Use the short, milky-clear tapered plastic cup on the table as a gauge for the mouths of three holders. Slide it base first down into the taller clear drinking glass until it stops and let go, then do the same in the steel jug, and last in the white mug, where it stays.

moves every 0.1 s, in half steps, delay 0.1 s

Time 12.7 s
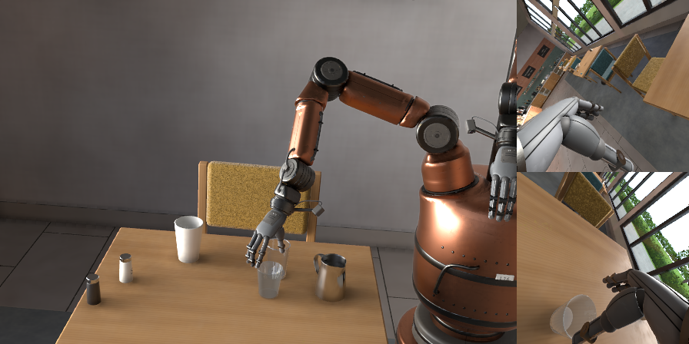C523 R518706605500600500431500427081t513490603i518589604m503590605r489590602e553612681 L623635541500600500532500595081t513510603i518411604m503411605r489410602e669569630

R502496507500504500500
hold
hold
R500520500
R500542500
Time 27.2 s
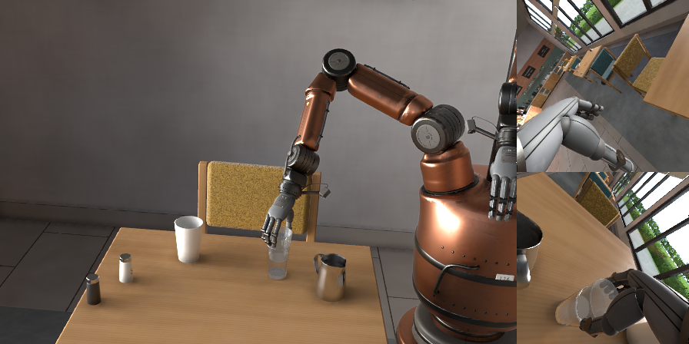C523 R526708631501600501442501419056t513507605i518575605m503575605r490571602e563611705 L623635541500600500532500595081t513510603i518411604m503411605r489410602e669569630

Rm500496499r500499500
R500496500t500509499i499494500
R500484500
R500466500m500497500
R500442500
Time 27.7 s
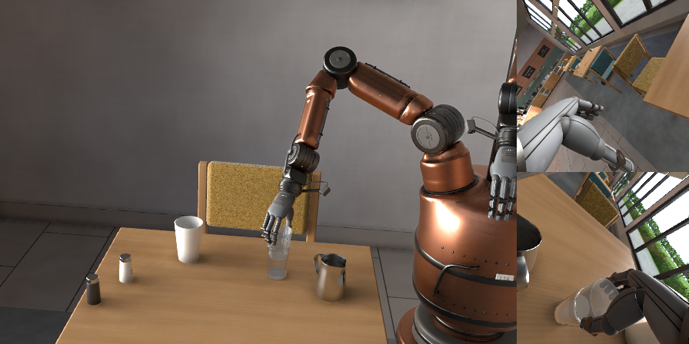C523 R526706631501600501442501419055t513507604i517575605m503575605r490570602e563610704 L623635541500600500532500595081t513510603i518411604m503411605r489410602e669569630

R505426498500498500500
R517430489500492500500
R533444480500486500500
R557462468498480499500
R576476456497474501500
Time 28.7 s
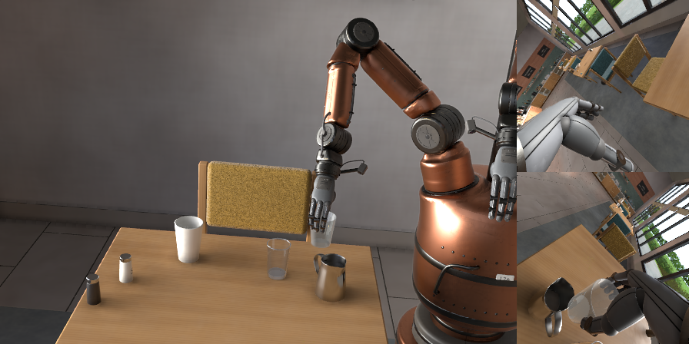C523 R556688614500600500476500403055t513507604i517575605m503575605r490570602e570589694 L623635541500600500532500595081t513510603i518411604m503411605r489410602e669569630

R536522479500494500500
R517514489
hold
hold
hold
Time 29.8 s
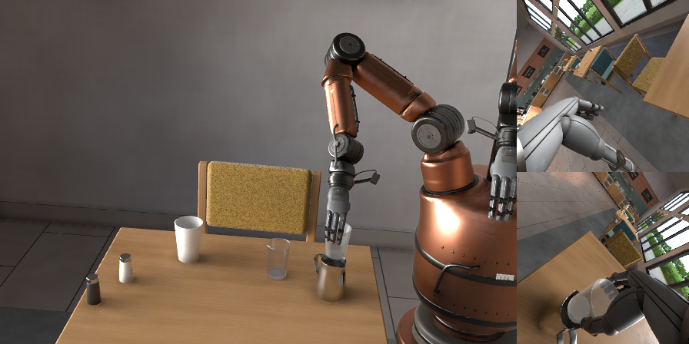C523 R561693612500600500478500402055t513507604i517575605m503575605r490570602e565599697 L623635541500600500532500595081t513510603i518411604m503411605r489410602e669569630

R504510501
R501510503501500498500
R500510500
R500510500
R500510500
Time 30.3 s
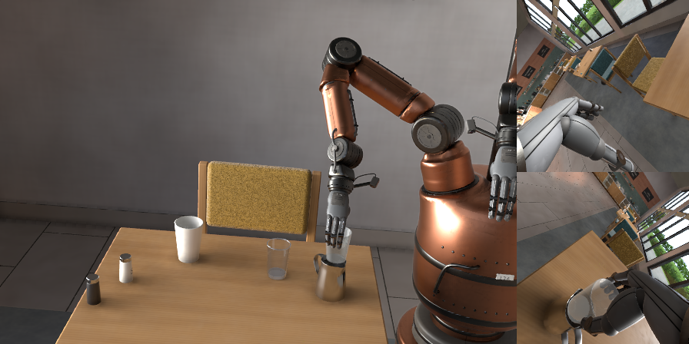C523 R562696612501600500478501402055t513507604i517575605m503575605r490570602e563602697 L623635541500600500532500595081t513510603i518411604m503411605r489410602e669569630

R500510500
R500512500
R500512500
R502510501
R502510501
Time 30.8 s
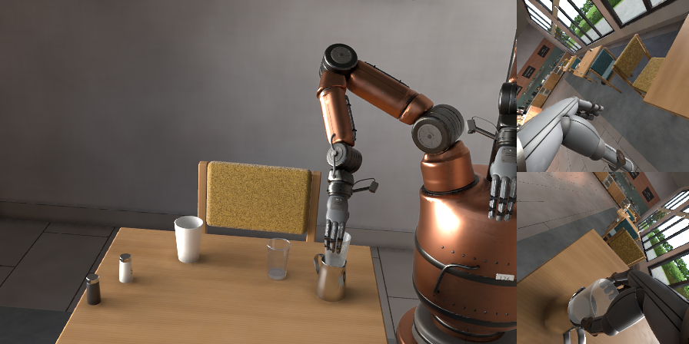C523 R562699612501600500478501402055t513508604i517575605m503575605r490570602e561607698 L623635541500600500532500595081t513510603i518411604m503411605r489410602e669569630

R502510501
R500510500
R500510500
R500510500
R502510501
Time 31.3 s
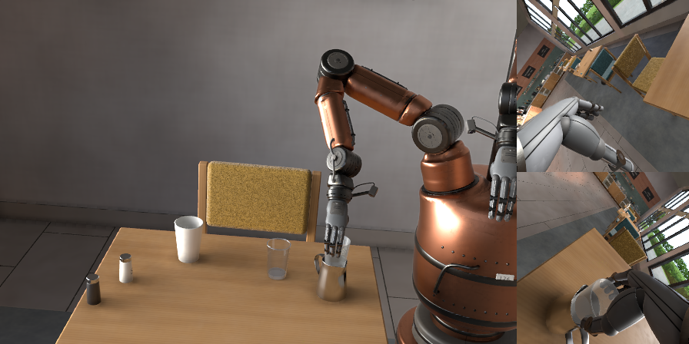C523 R562703612501600500478501402055t513508604i517575605m503575605r490570602e559612699 L623635541500600500532500595081t513510603i518411604m503411605r489410602e669569630

R502510501
R500510500
R500510500
R500510500
R500510500
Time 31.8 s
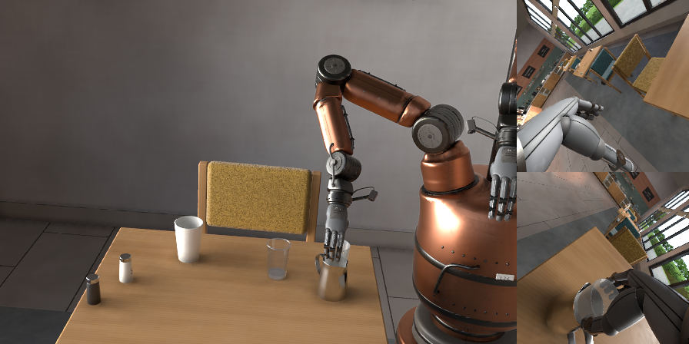C523 R562705612501600500478501402055t513508604i517575605m503575605r490570602e558615700 L623635541500600500532500595081t513510603i518411604m503411605r489410602e669569630

R500510500
R502510501
R500498500
hold
hold
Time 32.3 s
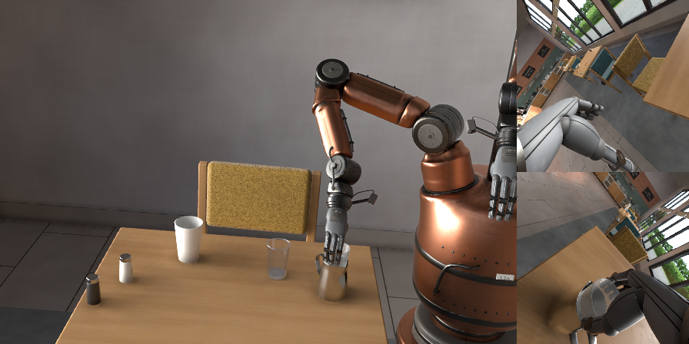C523 R562707612501600500478501402055t513508604i517575605m503575605r490570602e558618700 L623635541500600500532500595081t513510603i518411604m503411605r489410602e669569630

hold
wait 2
Rt500508500i501495501
R501500503t500503500i500498500m500499500
Rt500499500i500501500m500501500r500501500
Rt500497500i499503500m500503500r500503500
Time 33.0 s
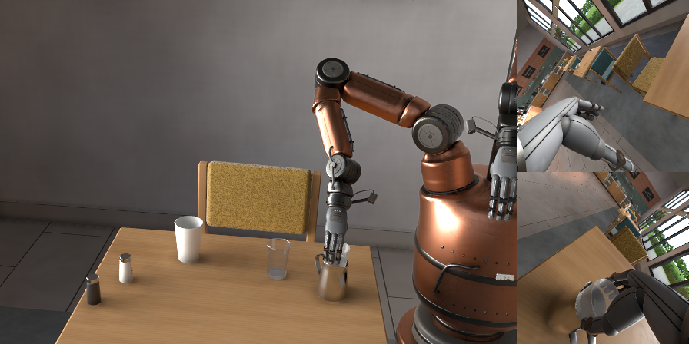C523 R562707612501600500478501402057t512507604i517576605m503575605r490570602e558618700 L623635541500600500532500595081t513510603i518411604m503411605r489410602e669569630

Rt500495500i500505500m500505500r500505500
Rt500485499i500512499m500513500r500515500
Rt500487500i500509500m500509500
Rt500491500i500505500m500505500
Ri500499501
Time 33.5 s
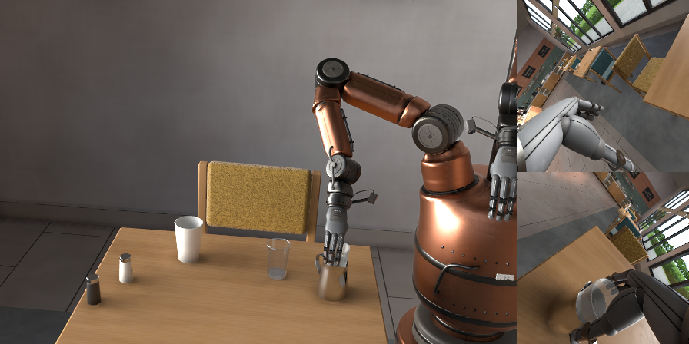C523 R562707612501600500478501402081t512492604i517588605m503586605r490585602e558618700 L623635541500600500532500595081t513510603i518411604m503411605r489410602e669569630

hold
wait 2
R500498500
R500484500i501499500
R500466500
R500456500
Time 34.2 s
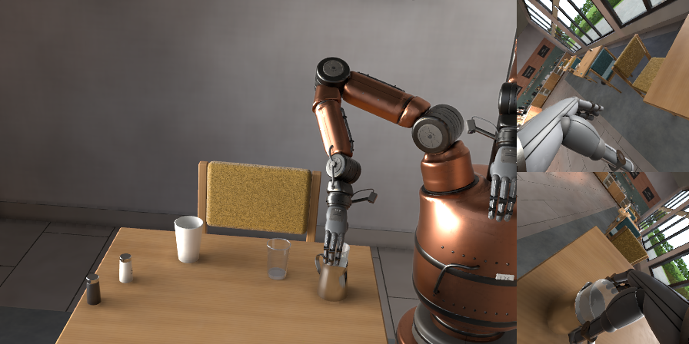C523 R562706612501600500478501402081t512492604i517586605m503586605r490586602e558616700 L623635541500600500532500595081t513510603i518411604m503411605r489410602e669569630

R500454500i500501500
R503470499
hold
R500498500
hold
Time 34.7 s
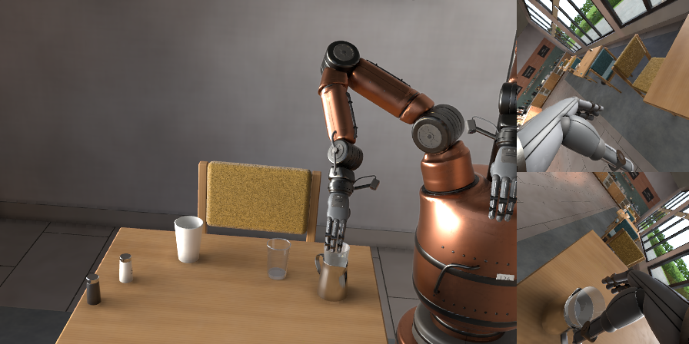C523 R562697612501600500478501402081t512492604i518586605m503586605r490586602e562605698 L623635541500600500532500595081t513510603i518411604m503411605r489410602e669569630

hold
hold
R504496517507500498500t500511500i500492500m500491500r500491500
R510492531516498497500t500513500i500489500m500488500r500489500
R516496536523498496500t500512500i500490500m500488500r500489500
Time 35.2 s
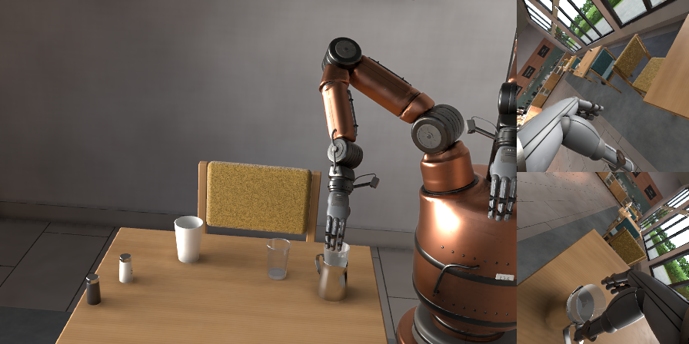C523 R562697615502600504478505402072t512498605i518581606m503582605r490581602e563602697 L623635541500600500532500595081t513510603i518411604m503411605r489410602e669569630

R515502533526500495500t500511500i500490500m500488500r500489500
R507516520526500495500t500512500i500489500m500488500r500489500
R503532508521500495500t500506500i500490500m500495500r500490500e482502451
R502538501511500498500t500504500i500496500m500495500r500495500
R500534500504500500500t500499500m500499500r500497500
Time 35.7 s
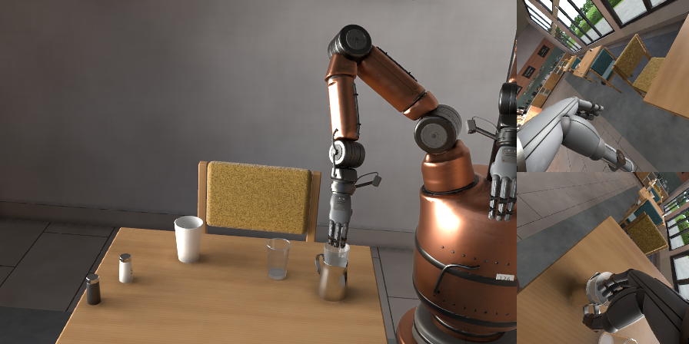C523 R565701621506597525479526406041t512513605i518565606m503566605r490565602e565590683 L623635541500600500532500595081t513510603i518411604m503411605r489410602e669569630

R502528501t500505499i500497499m500497499
R502520501t500503500i500498500m500498500
R500510500t501506499i500495499m500497499r500495500
Rt501512498i500492499m500496499
Rt500499500i499500500m501500500r500501500
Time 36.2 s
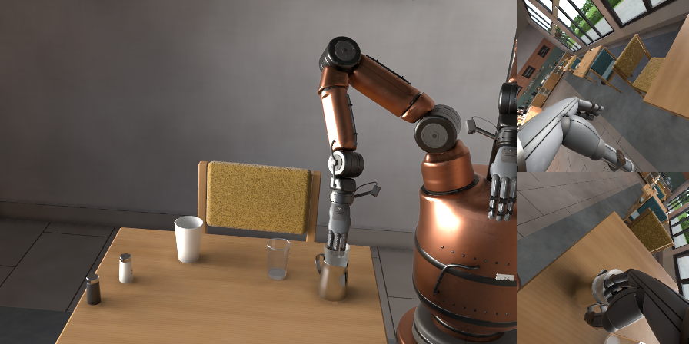C523 R565707621506596526479527406032t513518604i518562605m503562605r490561603e560599685 L623635541500600500532500595081t513510603i518411604m503411605r489410602e669569630

Ri500503501m500501501
Rt499492501m500503501
Rt498485500i500502500m500508501
Rt498488501m500509501
Rt498490501m500509501
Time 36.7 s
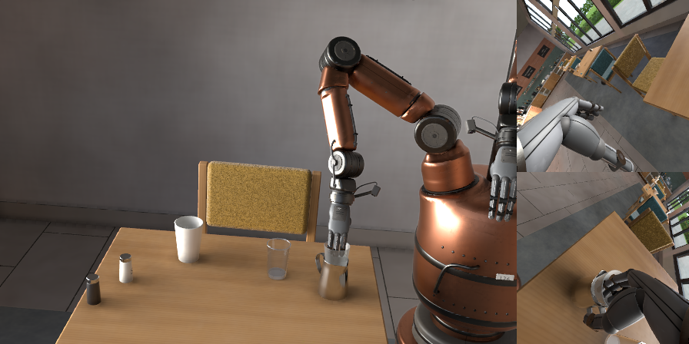C523 R565707621506596526479527406042t512511604i518563606m503567606r490563603e560599685 L623635541500600500532500595081t513510603i518411604m503411605r489410602e669569630

R500500500t498493501m500509501
Rt498492500m500509500
Rt498490499m500509500
Rt499489498m500509500
Rt499491497m500509499
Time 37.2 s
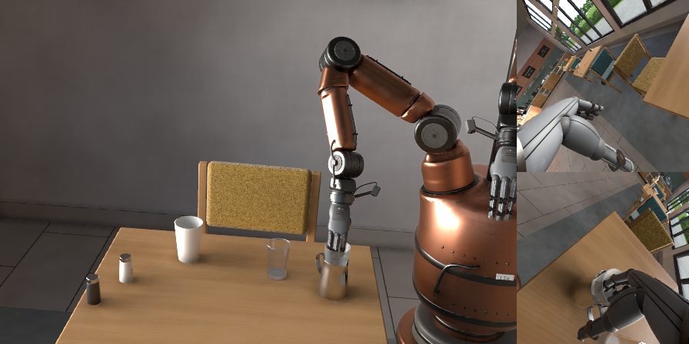C523 R565707621506596526479527406064t509496605i517563605m503581607r490563603e560599685 L623635541500600500532500595081t513510603i518411604m503411605r489410602e669569630

Rm500509499
Rm500509498
Rt500499500m500509498
Rt500501501m500509498
Rt500500501m501509497
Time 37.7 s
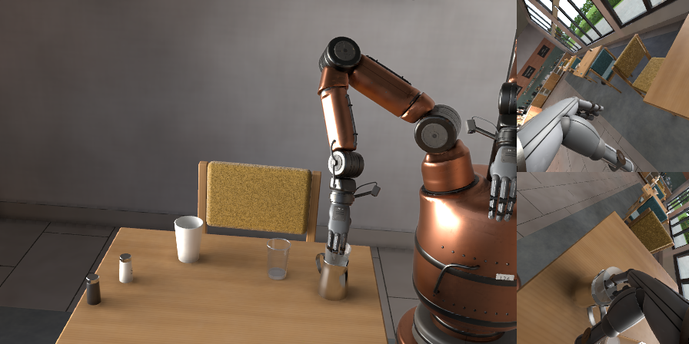C523 R565707621506596526479527406078t508489602i517563605m503593605r490564603e560599685 L623635541500600500532500595081t513510603i518411604m503411605r489410602e669569630

Rm501509497
Rm502509497
Rm501509496
Rm501509496
Rm500509496
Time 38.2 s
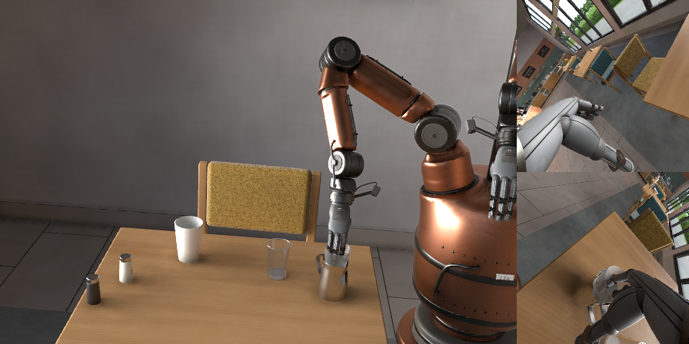C523 R565707621506596526479526406081t508489603i517565605m505600603r490566603e560599685 L623635541500600500532500595081t513510603i518411604m503411605r489410602e669569630

Ri500498500m499509496
Ri500497500m498509496
Rm497509496r500496499
hold
R500494500m498509496
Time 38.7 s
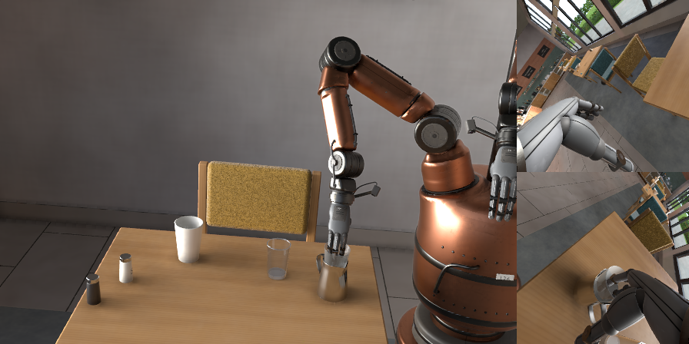C523 R565707621506596526479526406081t508489603i517566606m502602603r490567602e560599685 L623635541500600500532500595081t513510603i518411604m503411605r489410602e669569630

R500480500m500509496
R500462500i500495499m501509495
R502442501m503509495
R497428503m503509495r500496500e567414476
R475432510500506500500m503509495e559438503
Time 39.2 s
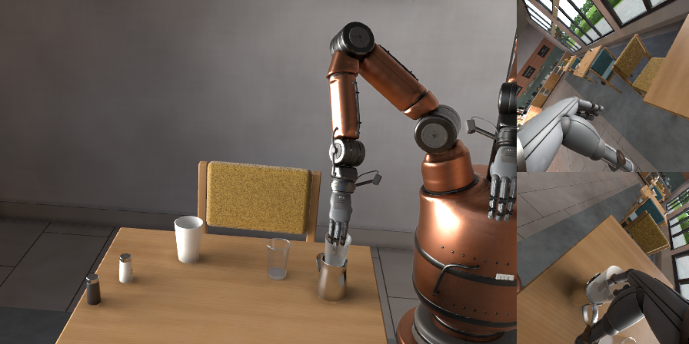C523 R565697621506596526479527406081t508489603i517565605m504603603r490567602e567588681 L623635541500600500532500595081t513510603i518411604m503411605r489410602e669569630

R453444517500512500500i500496500e541470526
R433460526501516498500m499509495e516500542
R418476531501520498500m497509495r500494499e497520548
R411488533500522500500m495509495e486528542
R409496532500524500500m495509495e482530532
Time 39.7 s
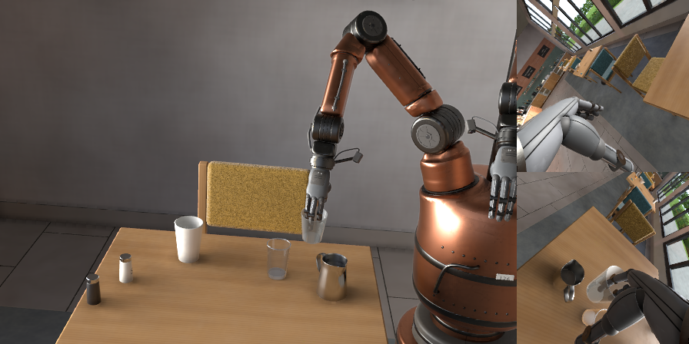C523 R548685627510596525466527410081t508489603i517566606m504604603r490567602e575581688 L623635541500600500532500595081t513510603i518411604m503411605r489410602e669569630

R409498532500526500500i500495499r500495500e481532523
R409500532500528500500m499509495r500496500e479530516
R410500530500528500500i500494499m502509495e478530509
R408500529501528503500m505509496e477532504
R408502529501528503500m506509495
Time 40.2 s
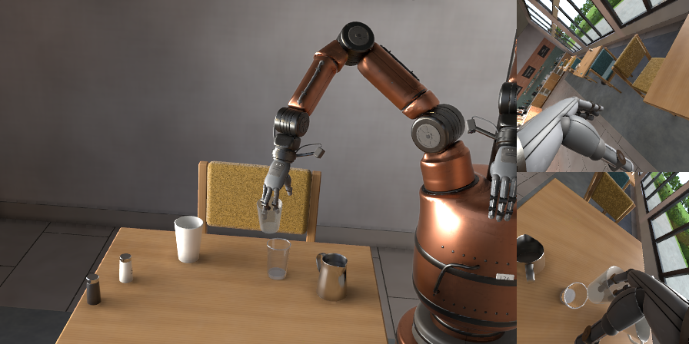C523 R522685635516596521444527421081t508489603i517566605m502603603r490566603e570590694 L623635541500600500532500595081t513510603i518411604m503411605r489410602e669569630

R408500529500528500500m506509495
R408500529500528500500m504509495r500495499
R408502529500526500500m500509495r500494499
R405502531501524503500m496509495
R405500531501522503500m494509495e465556485
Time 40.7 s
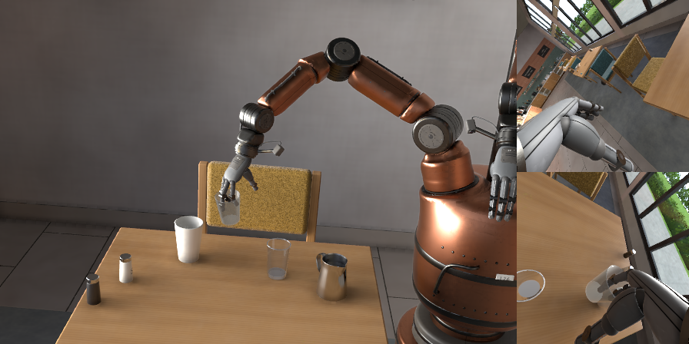C523 R494685644521596516424527440081t508489603i517564605m506603603r490567602e560604692 L623635541500600500532500595081t513510603i518411604m503411605r489410602e669569630

R405504531500518500500m494509495e463568480
R407510531500514500500m494509495e464574470
R428518526501508503500m496509495
R452524518501504503500m499509496r500497500
R475514510i501494500m503509496
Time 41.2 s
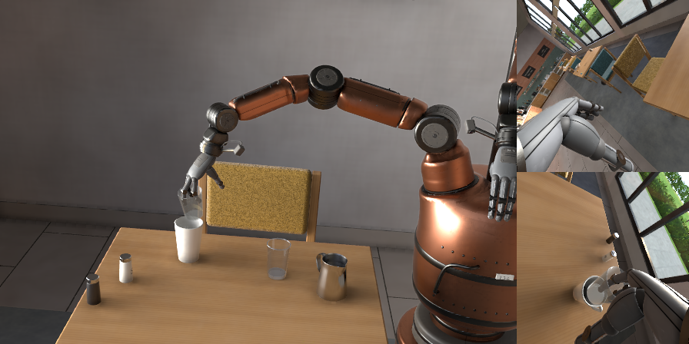C523 R473688650523596514418527449081t508489603i516565605m500603603r490565602e552619686 L623635541500600500532500595081t513510603i518411604m503411605r489410602e669569630

R492504503m506509496
Rm506509496
Rm506509495r500495499
hold
Rm500509495
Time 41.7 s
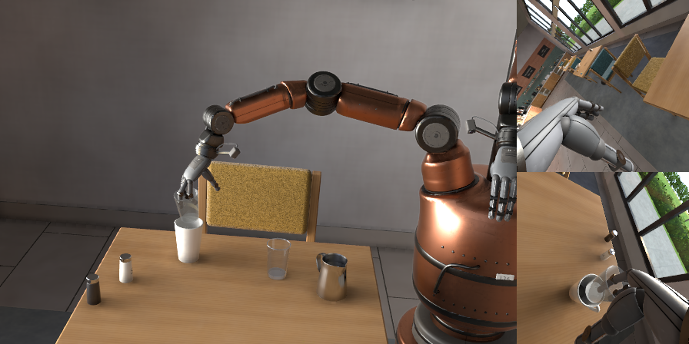C523 R471689651523596514418527449081t508489603i517563605m507603603r490567603e551623684 L623635541500600500532500595081t513510603i518411604m503411605r489410602e669569630

Rm496509496
R502496501m494509496
Rm494509495
R500498500m494509495r500497500
Rm495509495
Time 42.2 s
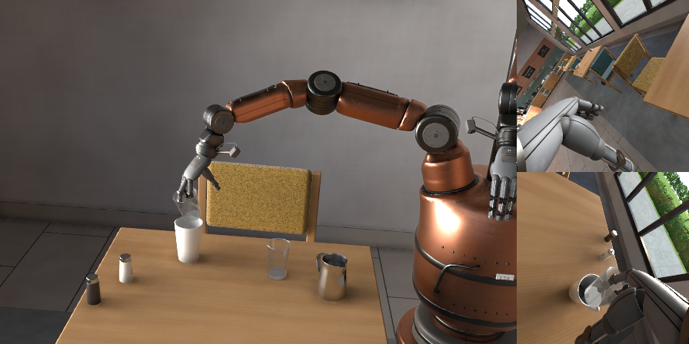C523 R471689651523596514418526449081t508489603i517564606m502603603r490564602e551623684 L623635541500600500532500595081t513510603i518411604m503411605r489410602e669569630

Rm497509495
Rm500509495
Rm504509495
Ri500494499m506509495
Ri500495499m506509495
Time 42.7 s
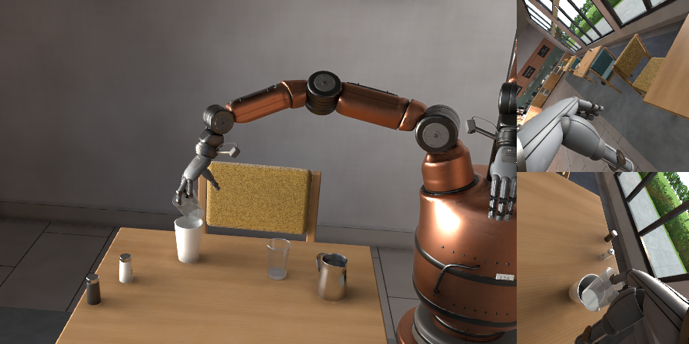C523 R471689651523596514418526449081t508489603i517563606m503605602r490565603e551623684 L623635541500600500532500595081t513510603i518411604m503411605r489410602e669569630

Ri500497499m506509495
Ri500499500m502509495
Rm498509495
Rm494509495
R497504497m493508494
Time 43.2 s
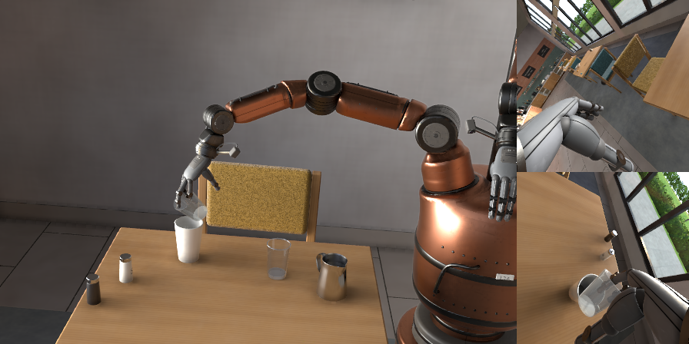C523 R471689651523596514418526449081t508489603i517563605m507611599r490564602e551623684 L623635541500600500532500595081t513510603i518411604m503411605r489410602e669569630

R490512492497500501500m493508494r500499500
R491518495494500504500i501500500m493508494r499500500
R496524499492500503500m500502500
R501532503490500505500m503499502
R504544506489500507500
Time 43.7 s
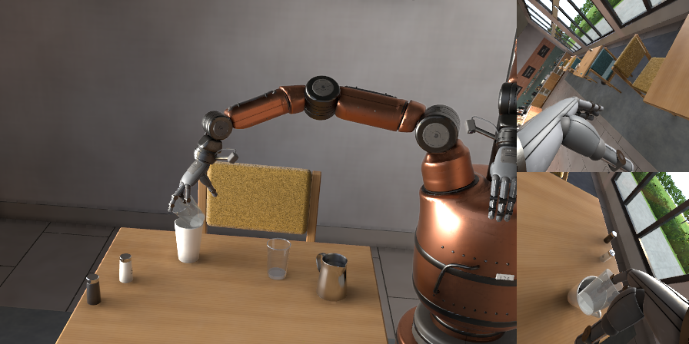C523 R470694650520597509418522448081t508489603i517563605m500620593r490563602e550626684 L623635541500600500532500595081t513510603i518411604m503411605r489410602e669569630

R506556507492500505500m504496503
R502558505494500504500m501498501
R501558503
R504560501m499500500r499503500
R507570505r499503500
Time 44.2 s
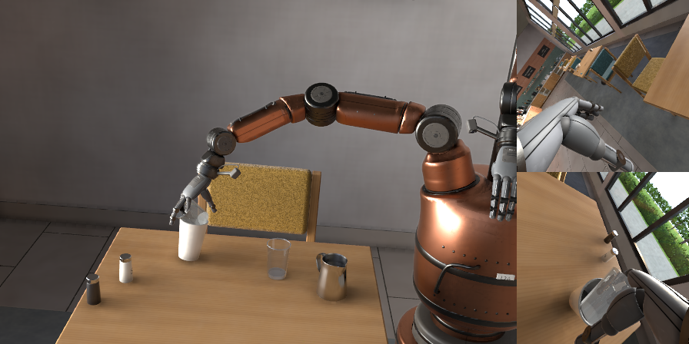C523 R469704650513599502416512447081t508489603i517557604m504617596r491558601e550634688 L625635541500600500532500595081t513510603i518411604m503411605r489410602e669569630

R510580508i500505501r499504501
R491508501501500498500
R493508502501500498500
Ri500504501
hold
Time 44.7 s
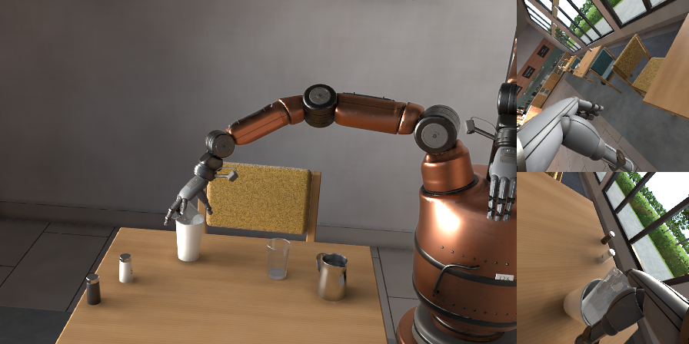C523 R466705649511599502416510447081t508489603i517560605m503618595r491560602e550633687 L623635541500600500532500595081t513510603i518411604m503411605r489410602e669569630

R506506502
Rm501498502
Rm501497502
R502502501m501496503
Rm501495503
R502500501m499500500
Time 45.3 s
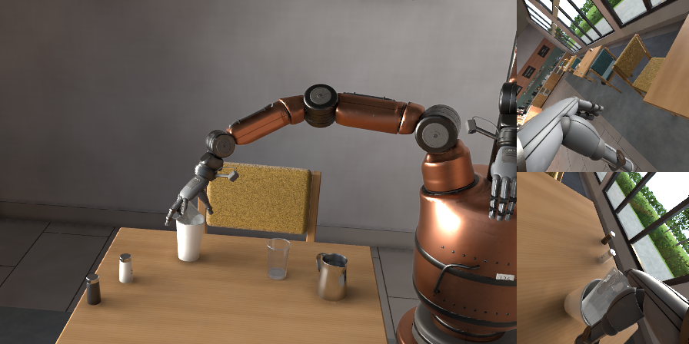C523 R467705649511599502416511447081t508489603i516561605m504617596r490561602e550633687 L624635541500600500532500595081t513510603i518411604m503411605r489410602e669569630

R502498501
R501496498
R500494496
R498490493m500499501r500501500
R498486493m500498502
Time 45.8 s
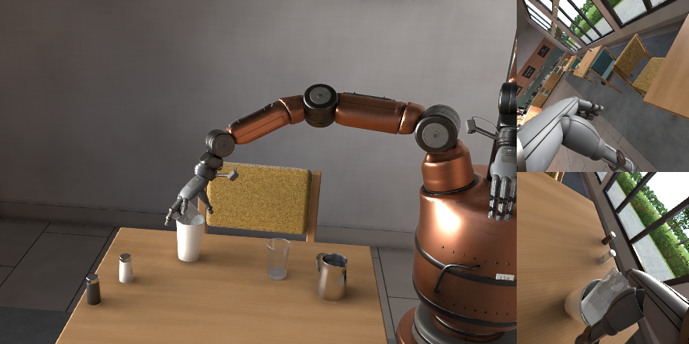C523 R467704648512599502416511447081t508489603i517561605m503618595r490562602e550633686 L623635541500600500532500595081t513510603i518411604m503411605r489410602e669569630

R498486495m501498502
R498490495
R499494497m502499500
Rm501500499
Rm501502498
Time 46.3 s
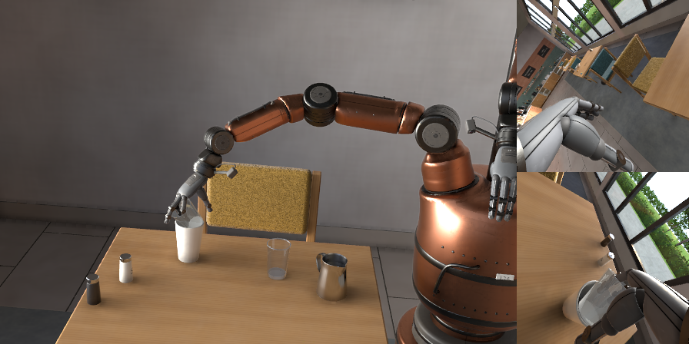C523 R466702647512599502416511447081t508489603i517562605m504616596r490562602e550632686 L623635541500600500532500595081t513510603i518411604m503411605r489410602e669569630

Rm499503498
Rm498502499
Rm497501500
Rm497498502
Rm499496503
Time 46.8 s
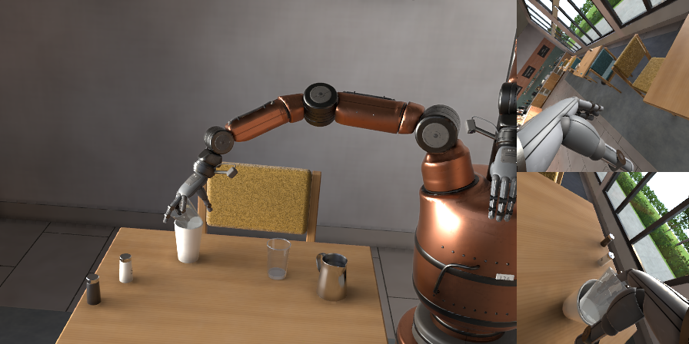C523 R466702647512599502416511447081t508489603i517562605m503620594r490562602e550632686 L623635541500600500532500595081t513510603i518411604m503411605r489410602e669569630

Rm501496503
Rm503497502
Rm504499501
Rm504500499
Rm502502498
